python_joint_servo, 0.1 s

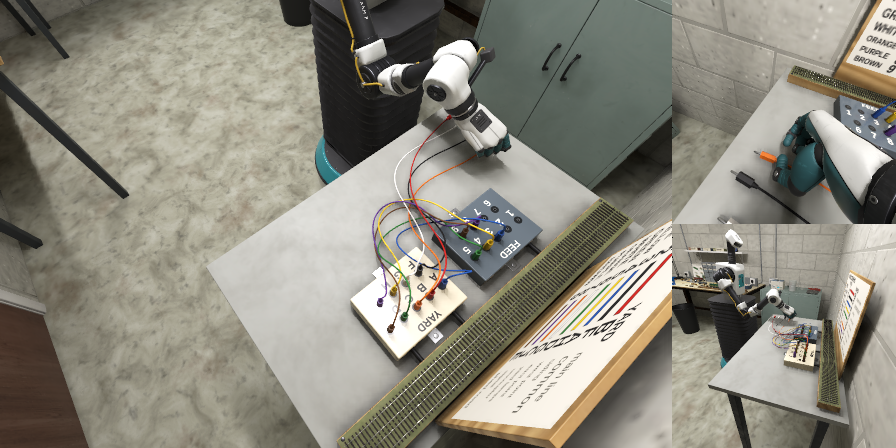R joints 37 4 103 24 -93 17, 593 -169 32, 1 42 -91, 100 1 1, 5, tips 17 32 107, 18 62 108, 6 43 74, -10 40 66, -21 39 59. Torso joints 270. Base. Camera 829 -791 694, -40 26 -88, 62 78 -5
arm.servo_j([0.638, 0.078, 1.798, 0.420, -1.621, 0.298])
arm.gripper.move(0.005)
arm.move_thumb(0.017, 0.032, 0.107)
arm.move_index(0.018, 0.062, 0.108)
arm.move_middle(0.006, 0.043, 0.074)
arm.move_ring(-0.010, 0.040, 0.066)
arm.move_little(-0.021, 0.039, 0.059)
torso.move(0.270)
base.move(0.000, 0.000, 0.000)

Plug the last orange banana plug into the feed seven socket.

arm.servo_j([0.593, 0.091, 1.807, 0.467, -1.581, 0.339])
arm.gripper.move(0.006)
arm.move_thumb(0.017, 0.032, 0.108)
arm.move_middle(0.006, 0.044, 0.075)
